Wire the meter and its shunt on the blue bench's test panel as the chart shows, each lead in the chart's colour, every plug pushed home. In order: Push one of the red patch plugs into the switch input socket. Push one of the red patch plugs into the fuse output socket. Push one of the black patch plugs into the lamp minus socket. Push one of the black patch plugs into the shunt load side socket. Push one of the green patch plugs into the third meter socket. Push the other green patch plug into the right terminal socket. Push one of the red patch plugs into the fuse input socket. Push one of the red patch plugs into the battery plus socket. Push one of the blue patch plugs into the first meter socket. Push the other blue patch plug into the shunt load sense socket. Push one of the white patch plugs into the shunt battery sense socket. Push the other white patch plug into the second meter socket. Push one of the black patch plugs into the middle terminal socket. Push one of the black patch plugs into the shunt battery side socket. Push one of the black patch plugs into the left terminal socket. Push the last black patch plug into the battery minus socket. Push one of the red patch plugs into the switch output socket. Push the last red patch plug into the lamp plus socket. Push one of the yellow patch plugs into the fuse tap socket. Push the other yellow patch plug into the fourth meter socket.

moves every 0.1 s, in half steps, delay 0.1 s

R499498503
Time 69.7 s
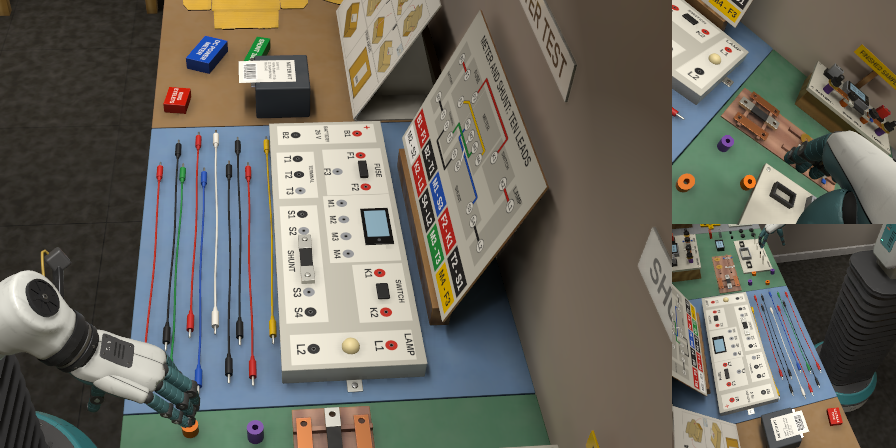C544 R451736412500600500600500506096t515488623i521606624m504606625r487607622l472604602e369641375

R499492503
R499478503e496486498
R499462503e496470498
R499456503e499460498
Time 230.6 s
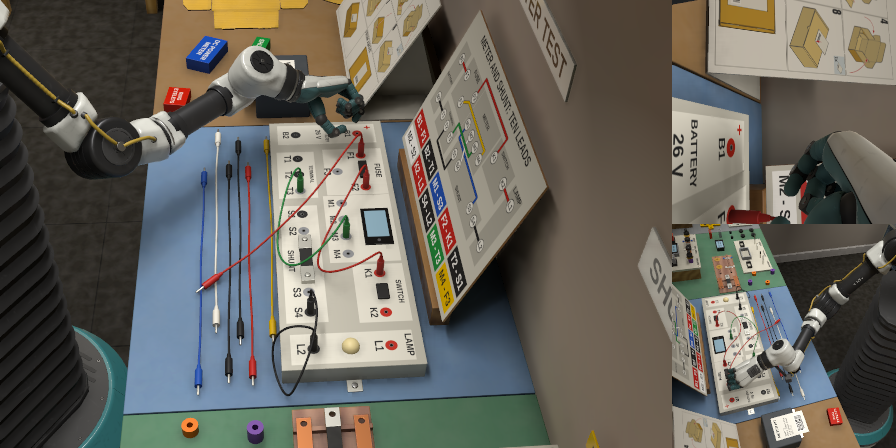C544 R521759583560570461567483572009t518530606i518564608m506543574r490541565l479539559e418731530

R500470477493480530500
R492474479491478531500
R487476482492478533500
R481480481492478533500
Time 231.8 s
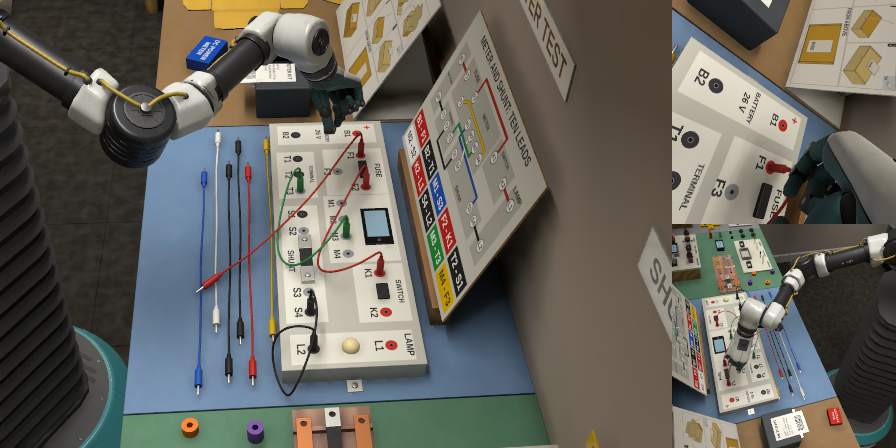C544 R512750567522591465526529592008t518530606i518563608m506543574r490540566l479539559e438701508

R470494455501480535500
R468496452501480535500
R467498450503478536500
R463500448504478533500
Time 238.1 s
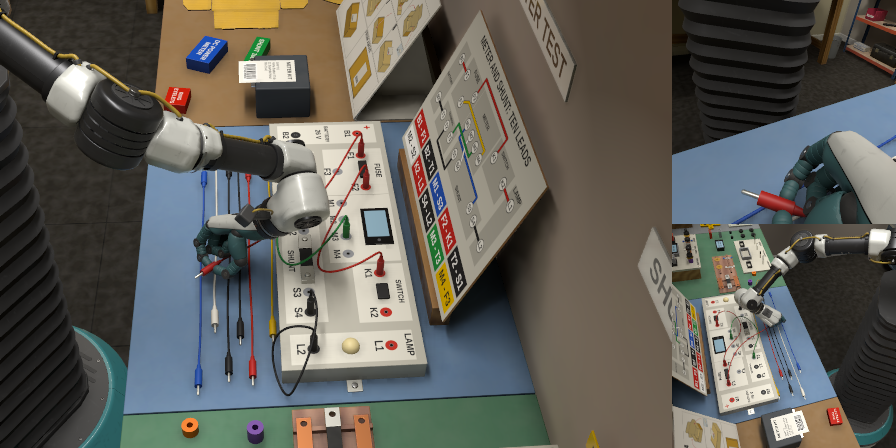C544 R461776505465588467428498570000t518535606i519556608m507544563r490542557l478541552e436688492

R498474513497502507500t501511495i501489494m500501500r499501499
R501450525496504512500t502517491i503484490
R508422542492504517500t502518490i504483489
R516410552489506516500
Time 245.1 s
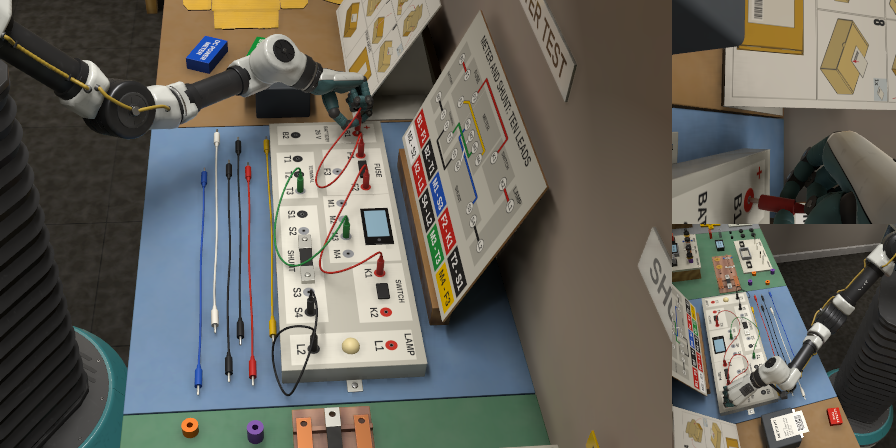C544 R526768595552573455571493570000t516536605i519556608m507545563r490543556l478542551e420728552

hold
hold
hold
hold
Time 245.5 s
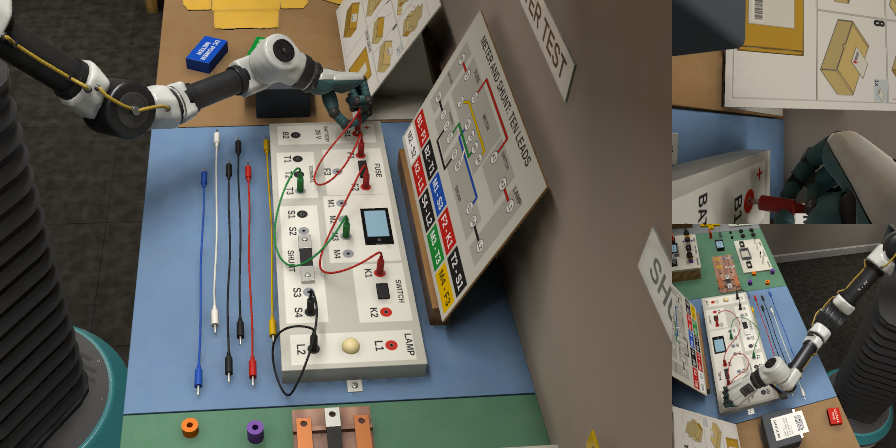C544 R526768595552573455571493570000t516536605i519556608m507545563r490543556l478542551e420728552

hold
hold
R494502501500502496500t505525483i506476481
R491506501498502489500t506527481i507474479
R491508501500500488500t506527480i507474478
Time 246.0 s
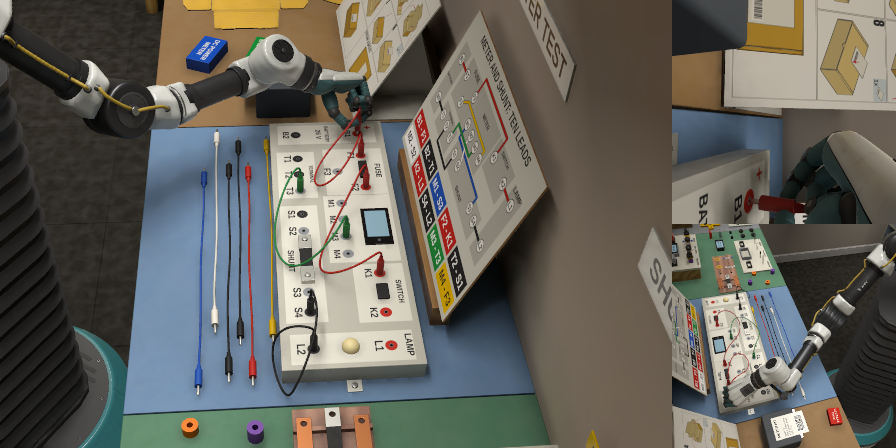C544 R526768595553571454571491570000t516536605i519556608m507545563r490543556l478542551e420728553

R491510501505498492500
R494510501507496493500
R494514501507490493500t506527480
R494518501506480494500
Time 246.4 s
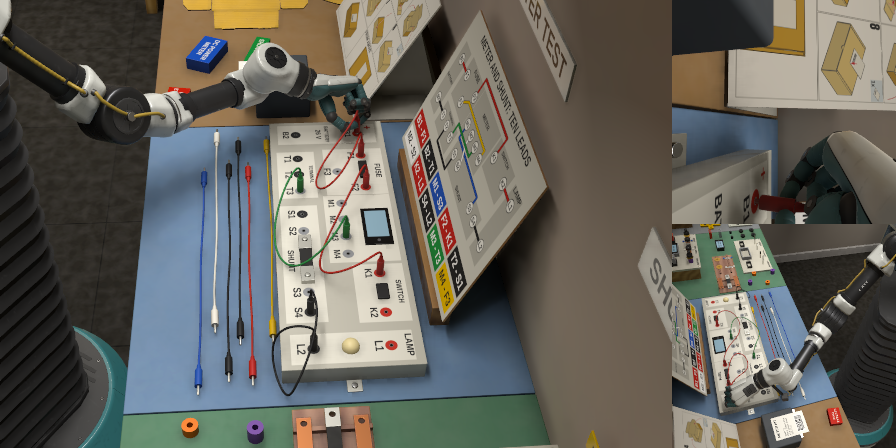C544 R525769595559569457569485571000t516537605i519556608m507545563r490543556l478542551e418730551

R493522500505470497500
R494524499504466500500
R496526498501464502500
R494524499501466502500
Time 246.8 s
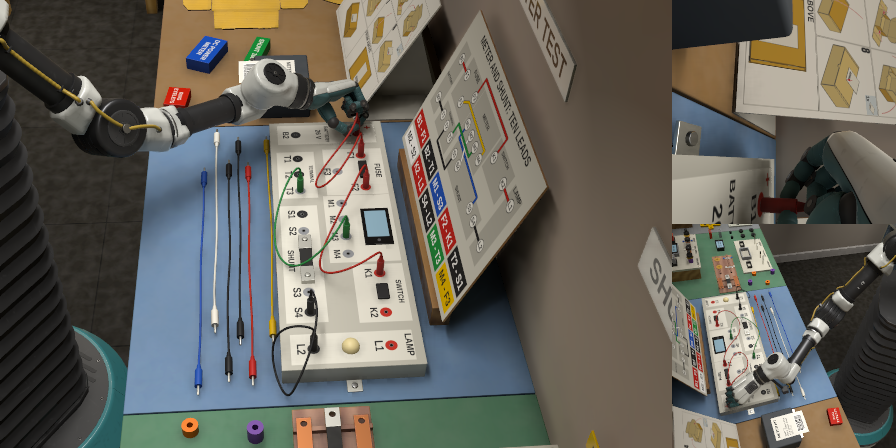C544 R526771596567568472554481582000t513537605i519556608m507546563r490543556l478542551e418731543

R493522497499470503500
R493522497499480503500
hold
hold
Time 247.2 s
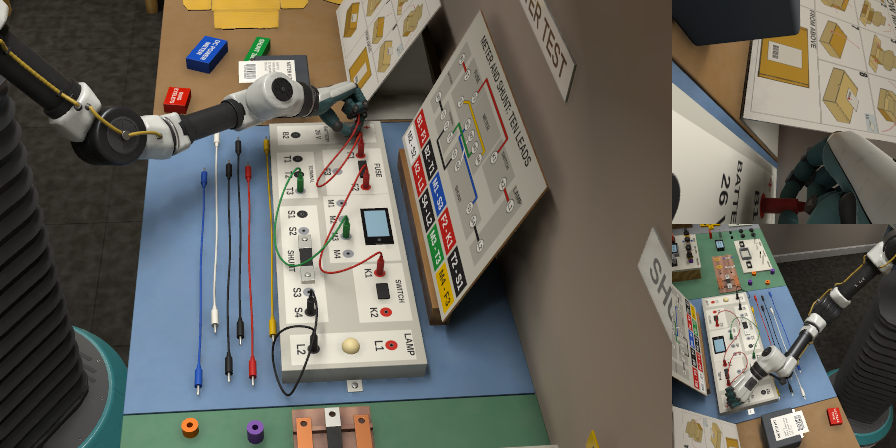C544 R526771597572568484539481590000t513538605i519556608m507546563r490543556l478542551e419731538

hold
R494510499t508524483i506475481r500499501l500500501
R496498500t506513493i503486491m500498504r500498503
R492494503t505499499i500501498m500498506r500499505l501498505
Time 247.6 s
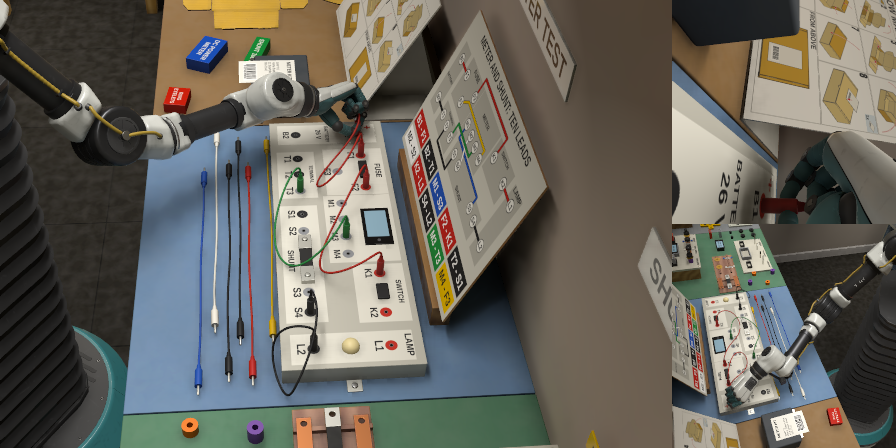C544 R526771597571568484539481590000t513537605i519556608m507546563r490543556l478542551e419731537

R485492507t504493502i499507500m500498509r500498506l501498508
R478482509t504493501i499508499m500500506r500499505
R472466512t502493501i499507500m499500505r500499504
R471446514t501498500i500502500m499500503r500500503
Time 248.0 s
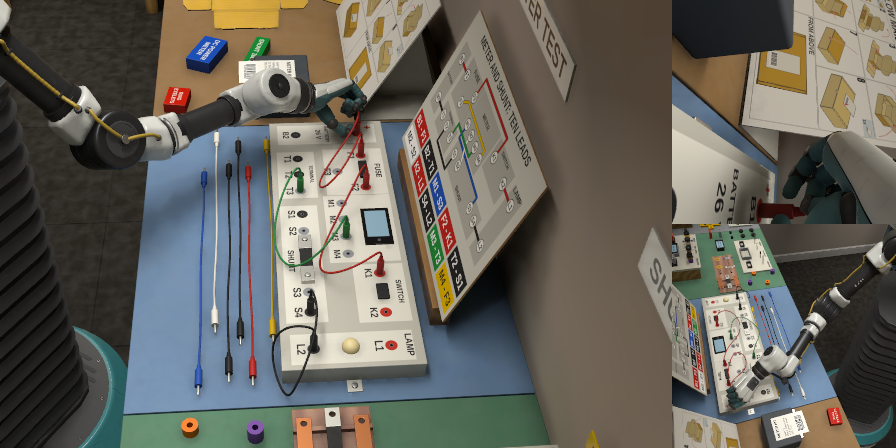C544 R523769598571569484539481590008t518531607i518563607m507544571r490541563l478539559e418731536

R470432509503502501500t500501500
R465428496511508507500t499502500m500500502r500500502
R456430483522514512500i500499500
R446440474529518517500
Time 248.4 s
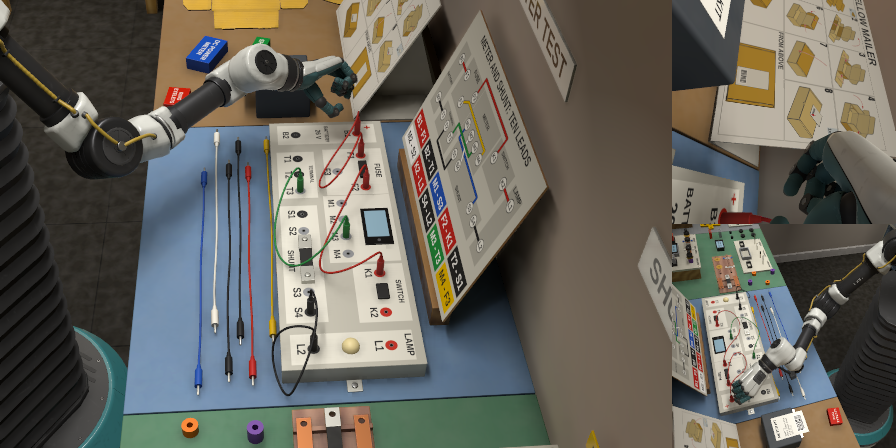C544 R517757599568571485542478588008t518530607i518564608m506543574r490540566l478540559e418731530

R437450471532520518500
R430462471532520518500
R426476468530520519500
R426488468529518520500
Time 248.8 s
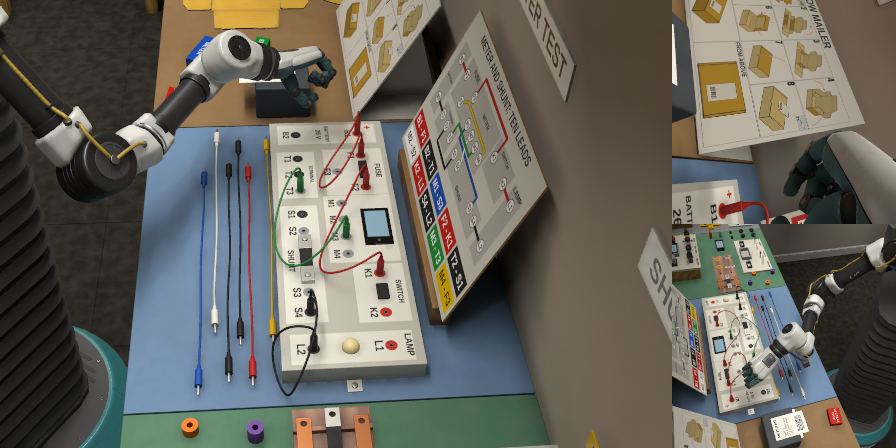C544 R504749593558581493556466575008t517531607i518564608m506543574r490540566l478540559e418728515

R426496468529518520500
R425502471529518520500
R426506473529518520500
R428512472529518520500
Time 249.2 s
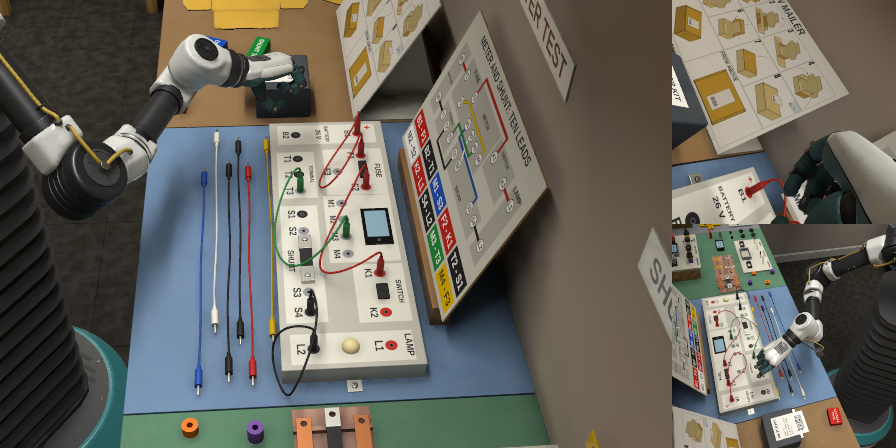C544 R490749587546589504569461561008t517531607i518564608m506543574r490540566l478540559e418720498

R428516472529518520500
R429524469527518521500
R431532468527520521500
R435540463528518523500
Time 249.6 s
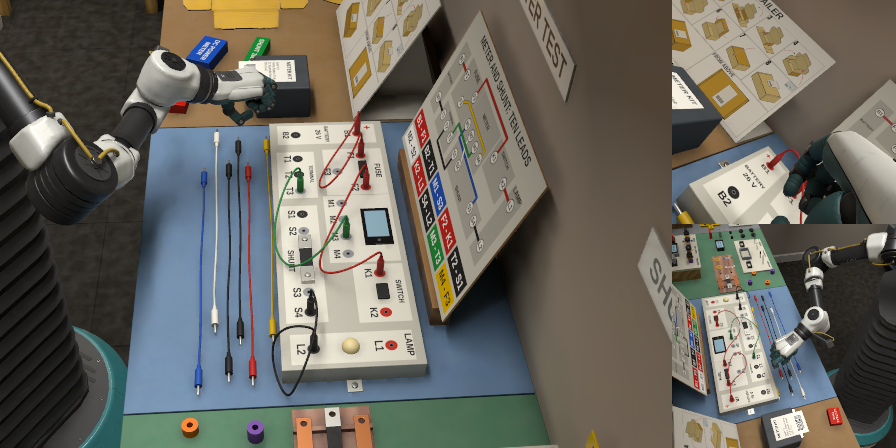C544 R475753581536592516581461544008t517531607i518564608m506543574r490540566l478540559e418710486

R436546462529518524500
R440550460528516525500
R441552459529516527500
R445554457529516527500
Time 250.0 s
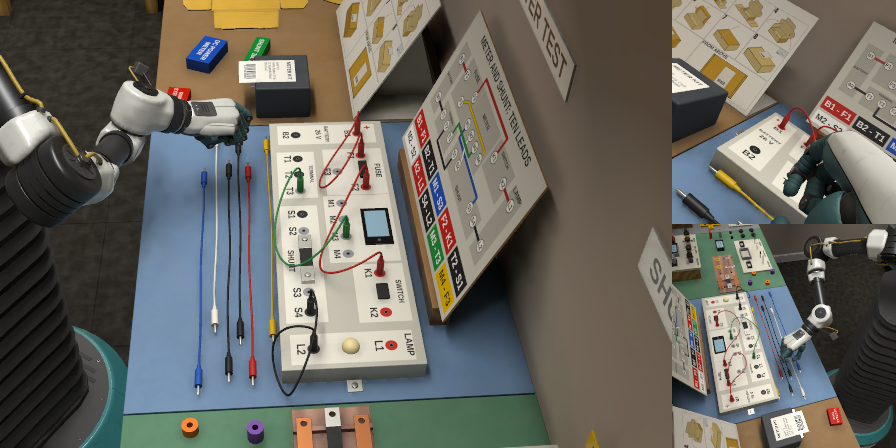C544 R463762573524592530591468526008t517531607i518564608m506543574r490540566l478540559e415702478

R448552457528516525500
R452548461525516525500
R458540467521512522500
R468528475515508517500
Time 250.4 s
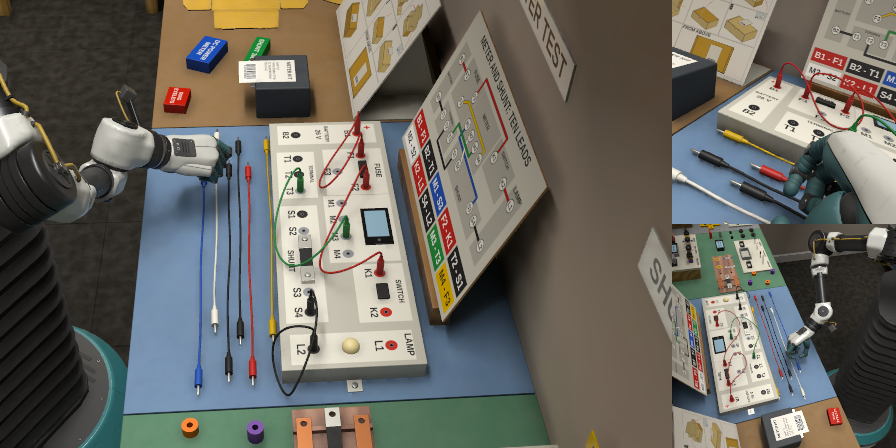C544 R453772565512588545597480512008t517531607i518564608m506543574r490540566l478540559e409699471

R479518485509506511500
R490508495504504507500
R496502500
hold
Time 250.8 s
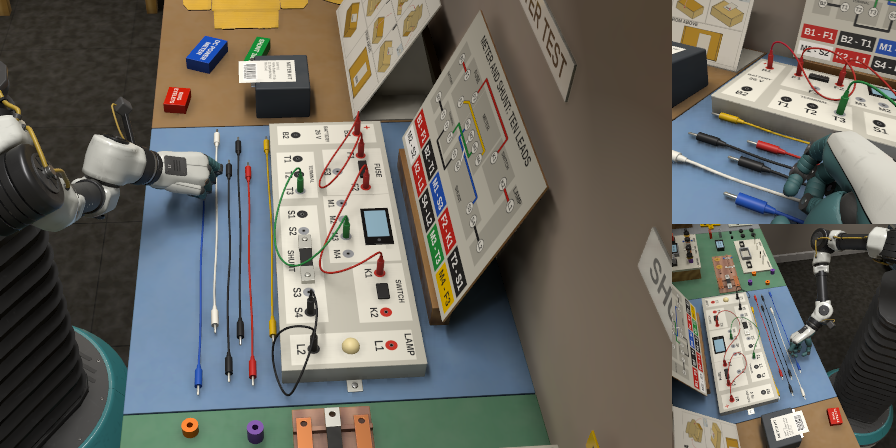C544 R449775561508586550599487507008t517531607i518564608m506543574r490540566l478540559e405698469

hold
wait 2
R500502504
R501502506
hold
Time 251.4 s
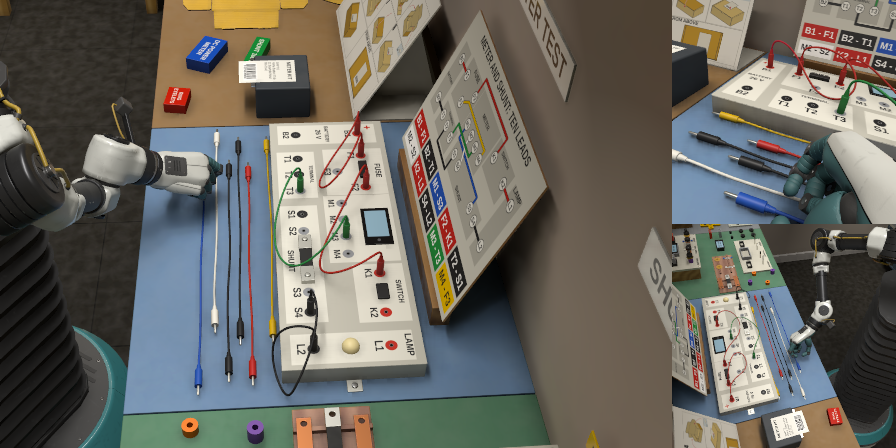C544 R449776562508586550599487507008t517531607i518564608m506543574r490540566l478540559e405698469

hold
R508514524500496500500
R516530542500492500500
R514534541
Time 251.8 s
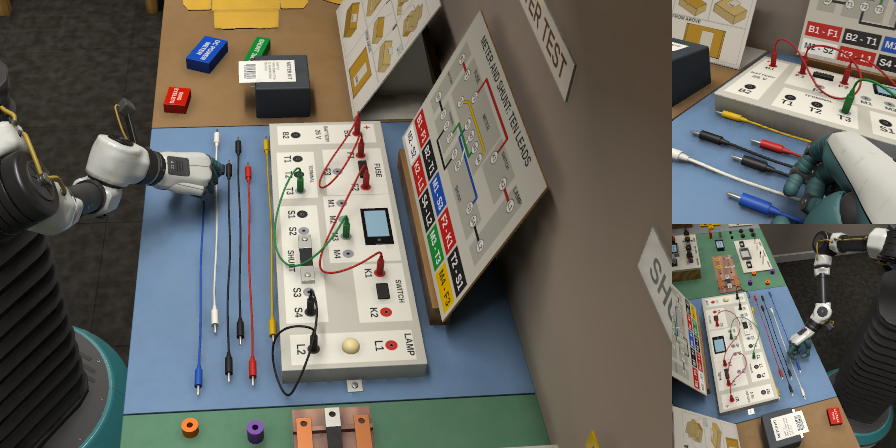C544 R450778564507586550599487509008t517531607i518564608m506543574r490540566l478540559e403702469

R504528526501496502500
R487520510505498511500
R478514502511498521500
R479508501510500520500
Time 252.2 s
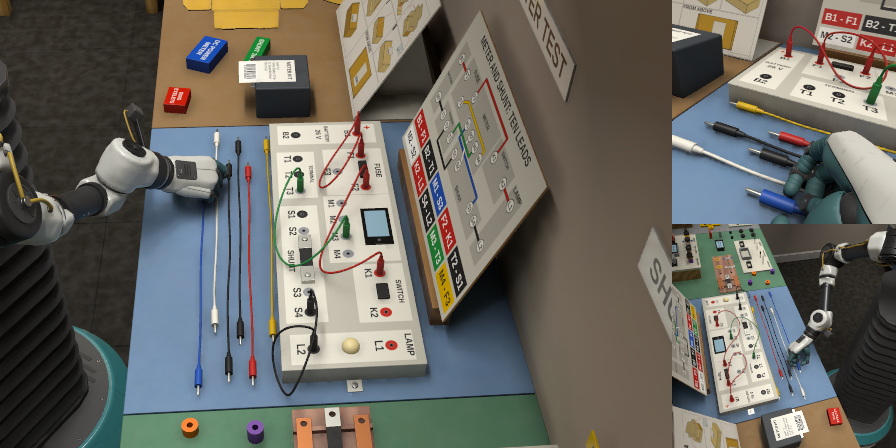C544 R450783568502585552599491511007t518532606i518564608m506543574r490540566l478540559e394714474

R491504501504500510500t500498501
R497502502
Rt499496501i500499500l501499500
hold
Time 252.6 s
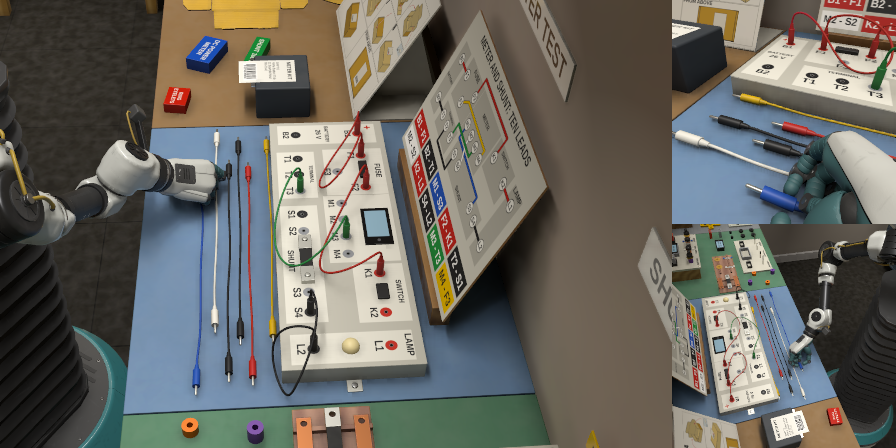C544 R448784568496584555599497512006t518533606i518564608m506543574r490541566l478540559e395712473

hold
Rt499496502r500499500
Rt499500500i500497499m500500499r500500499
Rt500505499i501494498m500500497r500500497l500500498
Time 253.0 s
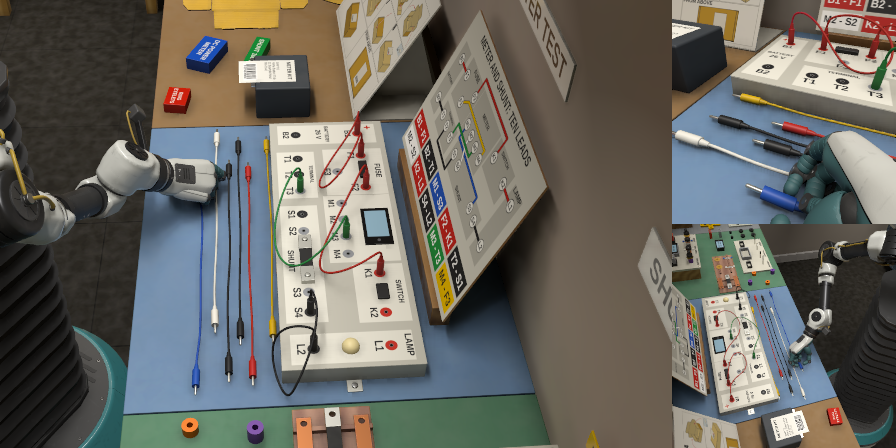C544 R448784568496584555599497512008t518531606i518564608m506543574r490540566l479539559e395712473

Rt500508497i501491496
Rt500508497i501492496m500500497r500500497l501500497
Rt500506498i501494498m500500497r500500497l501501497
Rm500500497
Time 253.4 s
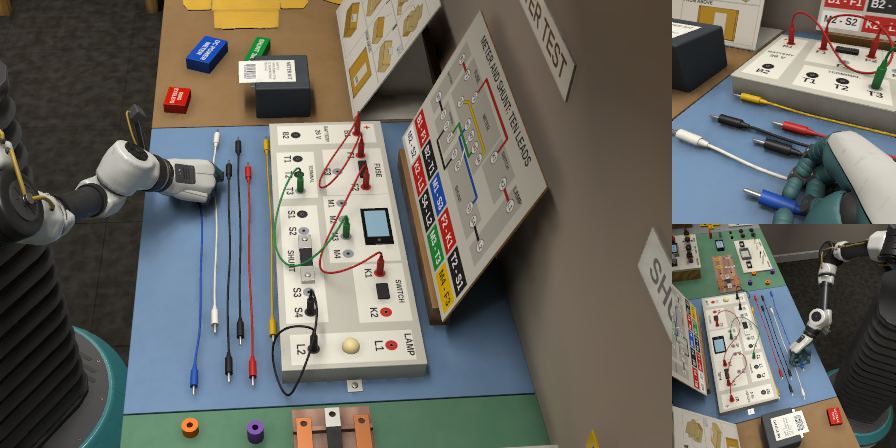C544 R448784568496584555599497512000t518536604i519559605m506543571r490540563l479539557e395712473

Rt500505498i501494498m500500497r500500497l500500498
Rt500506498i501493498m500500497r500500497l500500498
R499500503m500500497l500500498
R499494503t500507497i501492497m500500497r500501497l500501498
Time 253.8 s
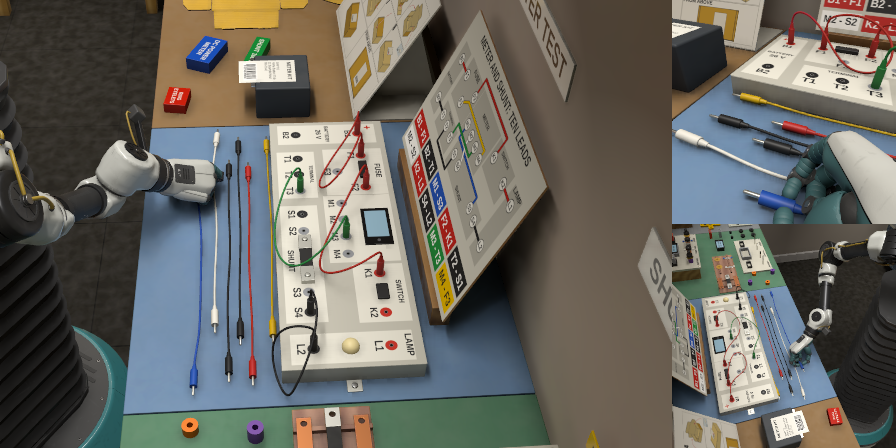C544 R448784568496584555599497512000t518537605i518559607m506543567r490540560l479540554e395712473

R498486504l500501498
R499476503i502492496m500501498r500501498
R499470503t500505498i501494498r500501498l500501499
R499468503t500502499i500497499m500501499l500501499
